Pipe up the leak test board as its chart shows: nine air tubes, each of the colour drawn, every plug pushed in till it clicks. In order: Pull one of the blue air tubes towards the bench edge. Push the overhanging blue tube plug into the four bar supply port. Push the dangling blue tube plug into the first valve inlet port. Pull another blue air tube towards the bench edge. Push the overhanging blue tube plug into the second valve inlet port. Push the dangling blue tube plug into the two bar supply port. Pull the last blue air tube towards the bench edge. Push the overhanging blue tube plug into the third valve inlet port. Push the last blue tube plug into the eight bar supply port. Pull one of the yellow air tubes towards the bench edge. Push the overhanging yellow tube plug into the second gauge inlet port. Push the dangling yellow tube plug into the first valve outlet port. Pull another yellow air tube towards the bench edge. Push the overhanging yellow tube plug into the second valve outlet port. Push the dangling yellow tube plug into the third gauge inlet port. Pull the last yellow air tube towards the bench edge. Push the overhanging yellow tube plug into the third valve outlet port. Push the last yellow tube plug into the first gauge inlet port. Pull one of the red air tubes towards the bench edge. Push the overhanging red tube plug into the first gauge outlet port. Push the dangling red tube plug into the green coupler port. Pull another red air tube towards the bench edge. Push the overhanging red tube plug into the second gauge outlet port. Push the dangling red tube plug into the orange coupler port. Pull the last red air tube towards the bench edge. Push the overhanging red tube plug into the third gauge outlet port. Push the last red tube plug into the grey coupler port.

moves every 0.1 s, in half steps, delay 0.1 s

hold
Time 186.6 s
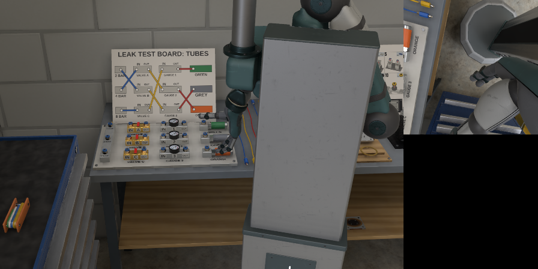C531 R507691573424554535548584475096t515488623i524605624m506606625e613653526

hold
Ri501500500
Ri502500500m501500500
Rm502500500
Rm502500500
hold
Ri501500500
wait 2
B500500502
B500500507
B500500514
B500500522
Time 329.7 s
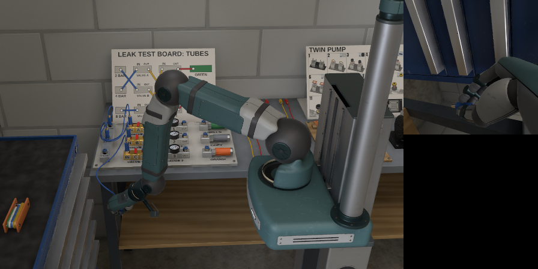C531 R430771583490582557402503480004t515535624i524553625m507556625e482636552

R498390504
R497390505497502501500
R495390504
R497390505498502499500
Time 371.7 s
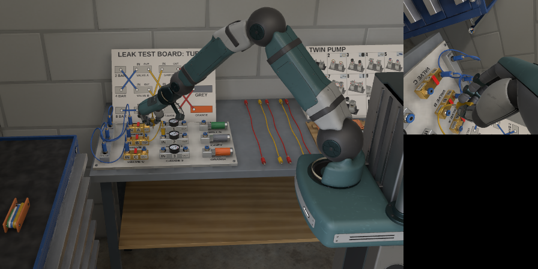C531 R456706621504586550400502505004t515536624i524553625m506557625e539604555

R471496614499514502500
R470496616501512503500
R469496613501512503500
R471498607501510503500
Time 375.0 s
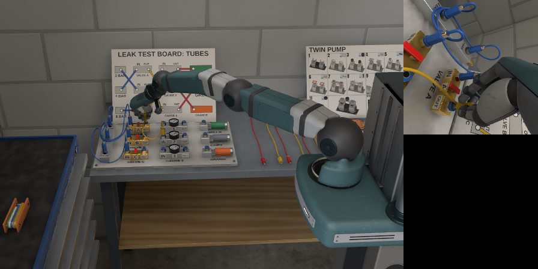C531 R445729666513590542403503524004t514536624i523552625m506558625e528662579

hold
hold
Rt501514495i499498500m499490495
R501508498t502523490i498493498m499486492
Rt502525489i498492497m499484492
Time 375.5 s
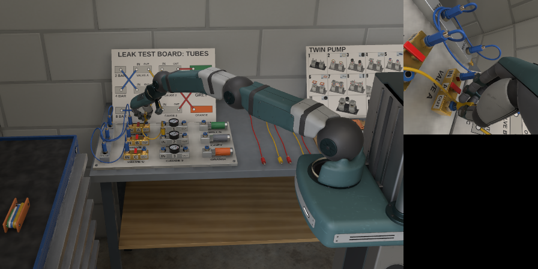C531 R445729666513590542403503524004t514536624i523553625m506558625e528660579

R503510499t502526489i498492497m499484492
R503514499
R503518499m497483491
R503520499t503526488
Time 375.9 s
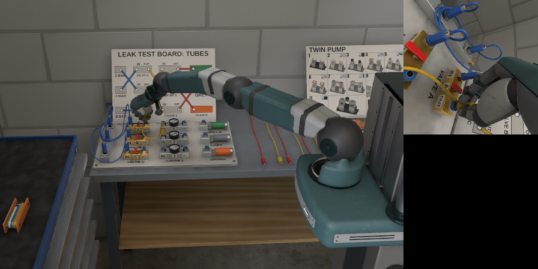C531 R445730665513590542403502524003t513537624i523551624m507558625e528661579

R503522499
R504524500
R504528500
R504530500
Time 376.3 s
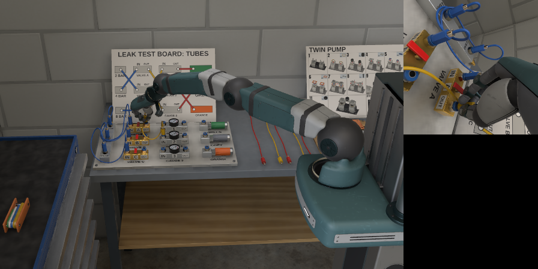C531 R445731665512590543403502524001t513538623i523551624m505558625e528661579

hold
Rt505525489i498490495m500486494
hold
hold
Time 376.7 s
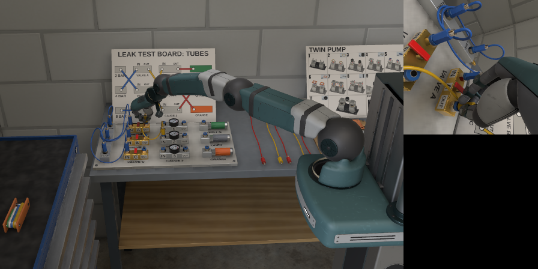C531 R445731665512589543403502524001t513538623i523550624m505558625e528662579

R504528500
R504532500
R504536500
R504540500
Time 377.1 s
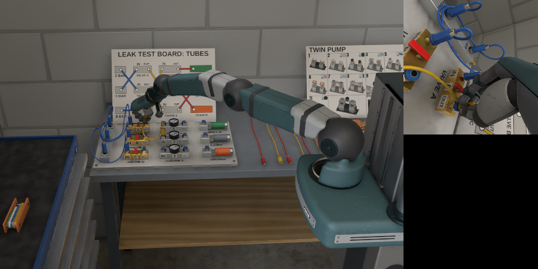C531 R445732665512589543403501524001t513538623i523550624m505558625e528662579

R504540500
R504540500
hold
hold
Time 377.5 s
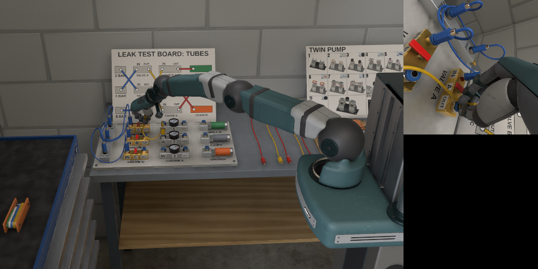C531 R445732665512589543403501524001t514537623i523549623m505557625e527664579

R497506505500500500500
hold
hold
R499508502
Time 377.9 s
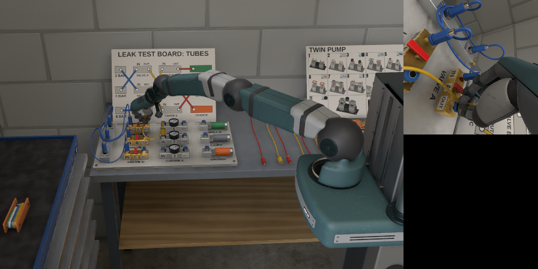C531 R444732666512589543403501524001t515537623i523549623m506557625e527662579

hold
hold
R499502502
hold
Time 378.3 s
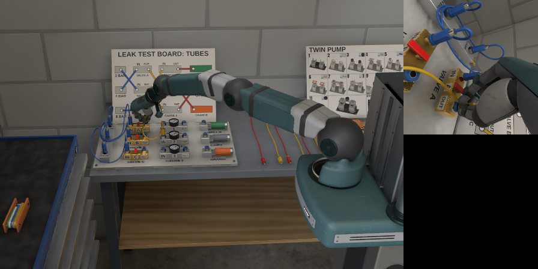C531 R444732666512589543403501524001t515537623i523549623m506557625e527662579

hold
hold
R500500500
hold
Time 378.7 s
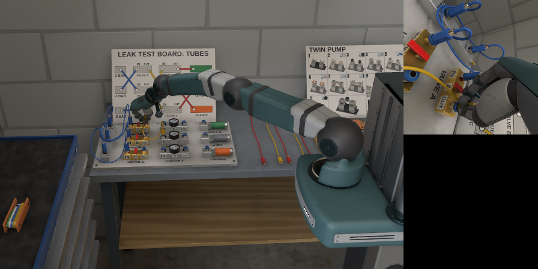C531 R445731665512589543403501524001t515537623i523549624m506557625e528660579

hold
hold
R500500500
hold
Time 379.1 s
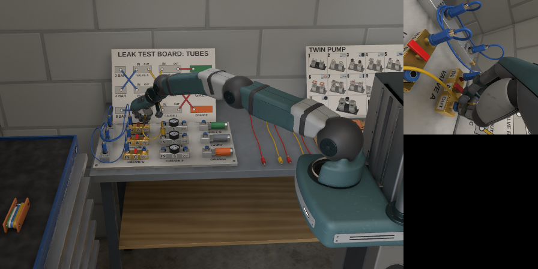C531 R445731665512589543403501524001t515537623i523549624m506557625e528660579

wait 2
Rt503522491i498492497m500487494
R499504502t501509497i499497499m500495498
R496508503t500499500i500501500m500501500
R498510504t500497500i500503500m499503500
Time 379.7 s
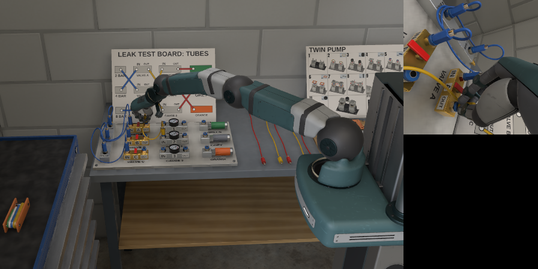C531 R445731665512589543403501524001t515537623i523549624m506558626e528660579

Rt500496500i501506500m500505500
Rt500493500i501514501m500508500
Rt500493500i502519502m501505499
Ri501522503
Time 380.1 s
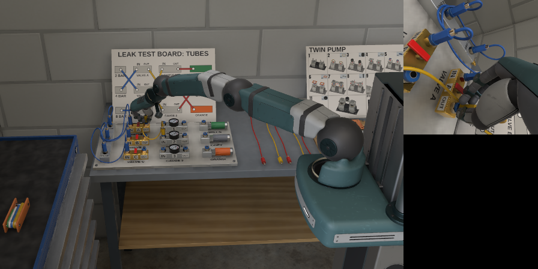C531 R444732666512589543403501524013t515530624i523553622m506564626e527662579

Rt500499501i500516503m501500500
R500498500503498499500i500502501
R501496503507494499500t500502500
R503494504510492499500i501499501
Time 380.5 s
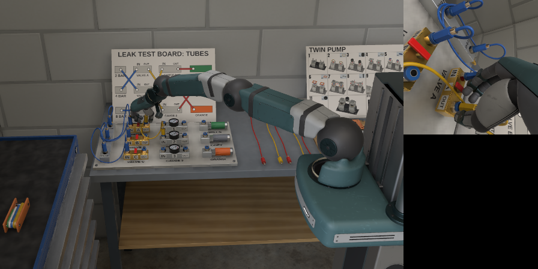C531 R444732666512589544403501523024t515527625i524568625m507565625e528661579

R505492503510492499500i500499501
R504494502507494499500i500498500
hold
hold
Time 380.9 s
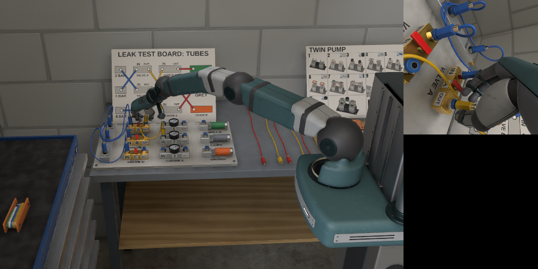C531 R445731667510586550402500519022t515529624i524566626m507565625e528657579

hold
R504496497
R505496496t500504500i500495500m500495500
R504496497
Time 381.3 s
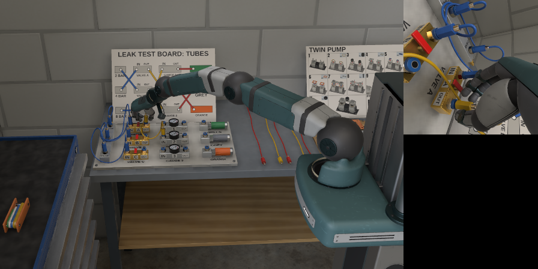C531 R445731667510586550402501519022t515529624i524566625m507565625e528656579

Ri500495500m500495500
Rt500503500i500495500m500495500
Rt500503500i500495500m500495500
Rt500503500i500495500m500494500
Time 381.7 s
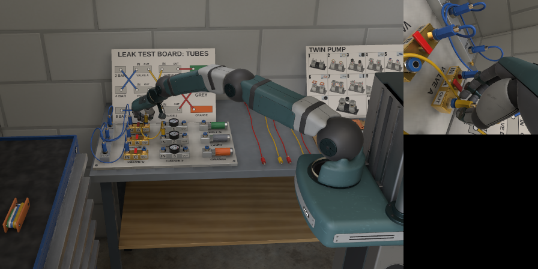C531 R445730666510586550402500519012t515533624i524560625m507559626e528654579

Rt500499500i500494500m500499499
Rt500504499i499498499m499497498
Rt501509497i498497498m499495497
Rt501514496i498495497m499493497
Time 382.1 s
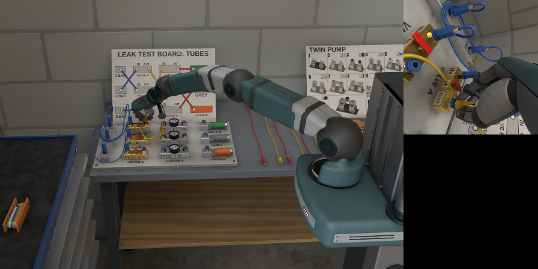C531 R445730666510586550402500519009t515533624i525556626m507557626e528654578

Rt501508497i499496498m500495498
Rt500507498
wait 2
Rt501512496i499494498m499493497
R500500500t501518494i498491497m499490496
R498502499
R498504499m499490495
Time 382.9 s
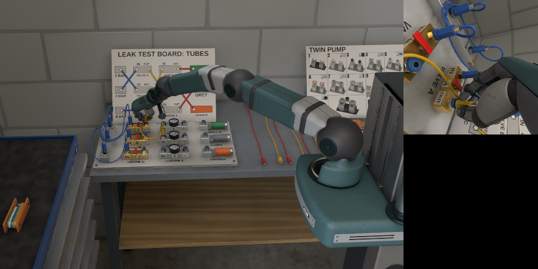C531 R445731666510586550402500519006t516535624i524556625m506556626e528654579

R500508500
R500510500t501519493i498491497m499489495
R502514501t502522491i498490496m500489494
R502518501t503525489i498489495m500487493
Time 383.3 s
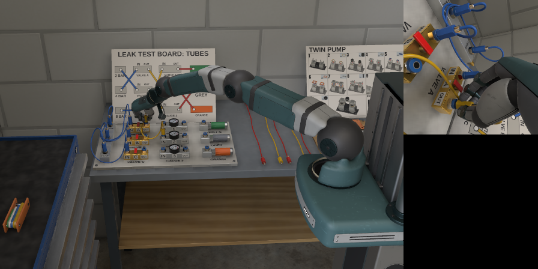C531 R445731666510586551402500519005t515535624i523555625m505556625e528655579

R502522501t503526489i498488495
R503524499i498489495m499486493
R503524499
R504528500t504527489i497488495m498485493
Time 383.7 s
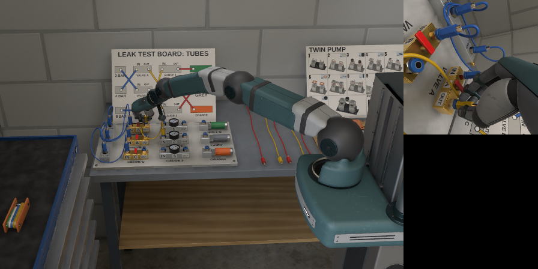C531 R445732666509585551402500519004t514536624i524554624m507556625e528656579

R504530500
hold
hold
R498504504500500500500
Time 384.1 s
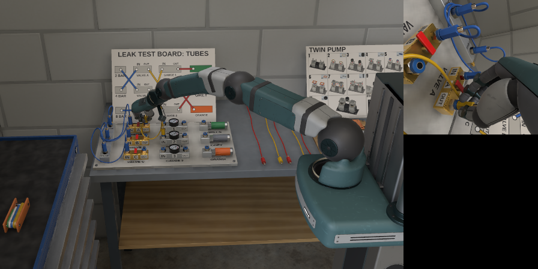C531 R445732666509585551402499519004t513536624i523553624m505556625e528656579

hold
hold
hold
hold
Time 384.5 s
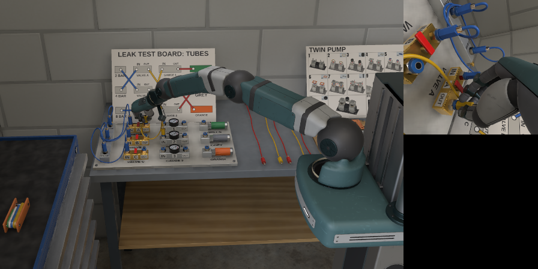C531 R445732666509585551402499519004t514536624i523553624m505556626e528655578

R499502502
hold
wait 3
R500500500
hold
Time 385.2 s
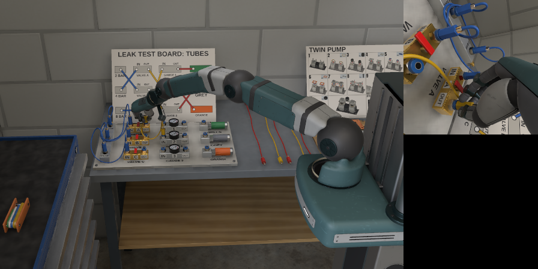C531 R445731666509585551402499519004t514536624i523553624m505556626e528655578

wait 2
Rt503518493i498493497m500490495
Rt501504499i500498499m500497499
Rt500498500i500502500m500501500
Rt500497500i500504500m500504500
Rt500496499i500506500m500506499
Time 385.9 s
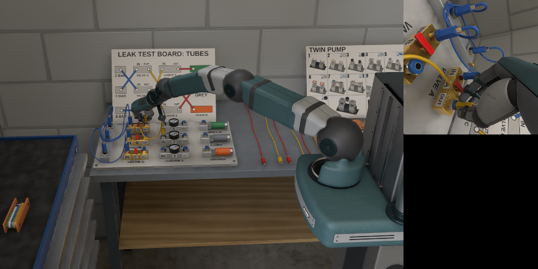C531 R445731666509585551402499519008t513533624i524555624m505558626e528655578

Rt501496500i500507501m501506499
Rm501503500
Rt501500501m501501500
hold
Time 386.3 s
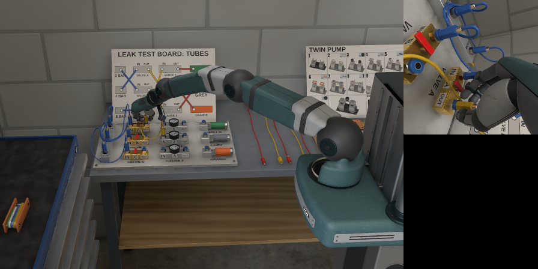C531 R445731666509585551402499519018t514530624i524561625m505563625e528655578

hold
Rt501501500
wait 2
R501500494496500498500t500496500i500505500m501504500
R503496486
R502478480498498499500t500496500
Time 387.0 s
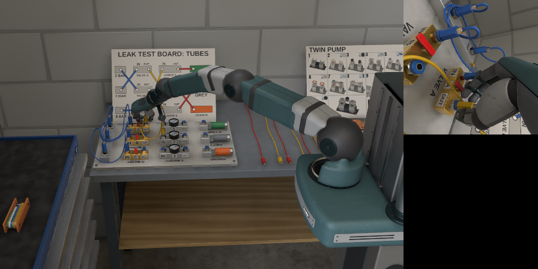C531 R445732665510586550402500519020t515529624i524564625m506565625e528654578

R498456478
R496434477500496500500
R500422475498498499500
R524420470491502495500
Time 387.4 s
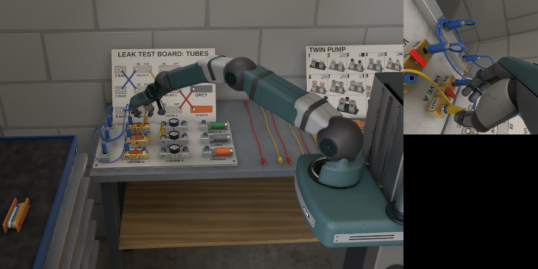C531 R445722661509586551401500517025t515527624i524567625m507567625e528644576

R549426465482510492500
R570444468475516488500
R582464472471520486500
R587478475469522485500
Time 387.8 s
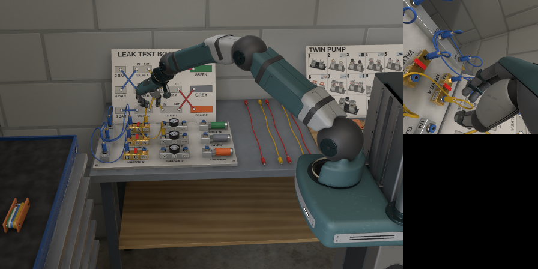C531 R458708653519592536404510525026t515527624i524567625m507567625e534624572

R588482478469524485500
R587484479469526485500
R587486479471526486500
R586486481471526486500
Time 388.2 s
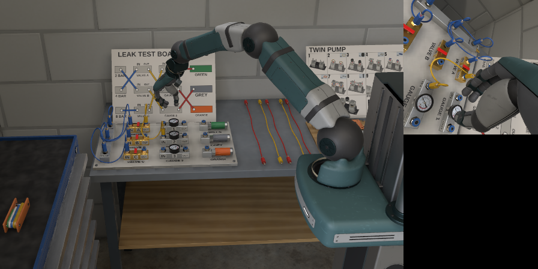C531 R473705648530594516409523536026t515527624i524567625m507567625e539617571

R586486481472526485500
R586488481474526485500
R584488480474528485500
R584488480474528485500
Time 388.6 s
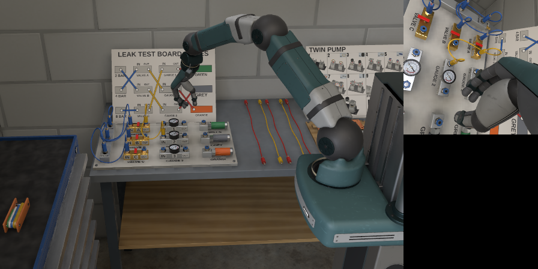C531 R493702642540591489421540547026t515526624i524567625m507567625e547611572

R583488482474528485500
R583488482475528486500
R579490482475528486500
R562492486481522489500
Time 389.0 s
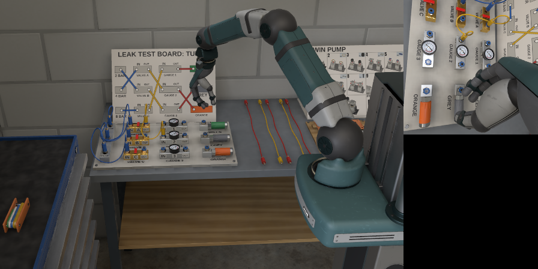C531 R509699637544583467436555553026t515526624i524567625m507567625e552608573

R544494490486516492500
R523496495491508495500
hold
hold
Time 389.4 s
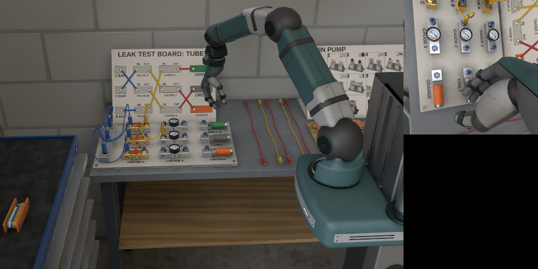C531 R515698635545579458442561554026t515527624i524567625m507567625e554607573

hold
B497500500
B488500500
B474500500
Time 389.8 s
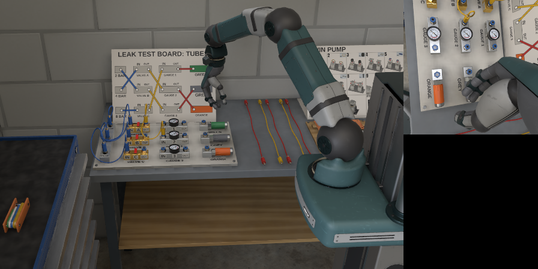C531 R516698635545579458442562553026t515527624i524567625m507567625e554607574

B460500500
B449500500
B441500500
B436500500
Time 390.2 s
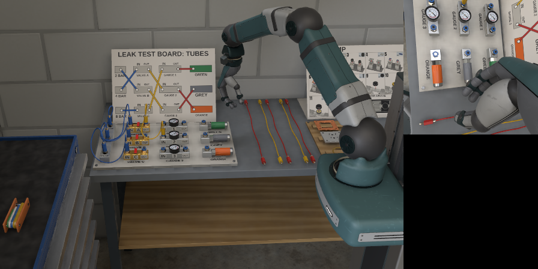C531 R533698636545579458442561553026t515527624i524567625m507567625e569608575

B434500500
B436500500
B441500501
B450500501
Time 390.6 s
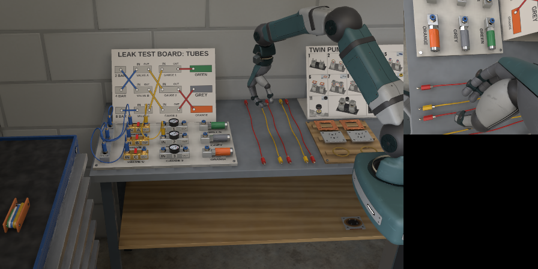C531 R559698638545579458442561553026t515527624i524567625m507567625e595608576

B461500500
B474500500
B487500500
hold
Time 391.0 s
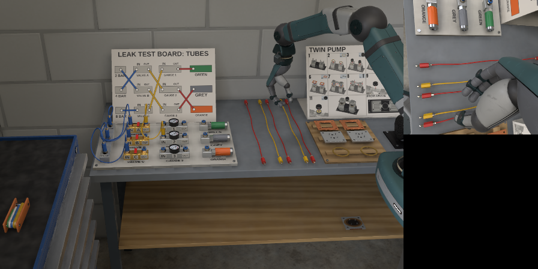C531 R574698639545579458442561553026t515527624i524567625m507567625e612607577

hold
hold
hold
R500520500
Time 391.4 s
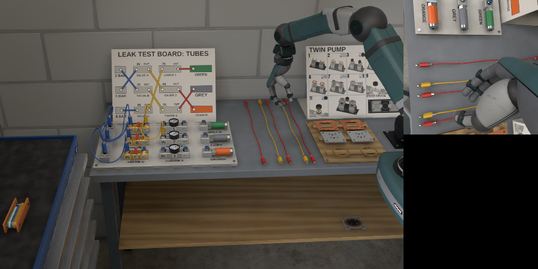C531 R574698639545579458442561553026t515527624i524567625m507567625e613608577

R498544499
R498572499
R500592500502500501500
R498604499
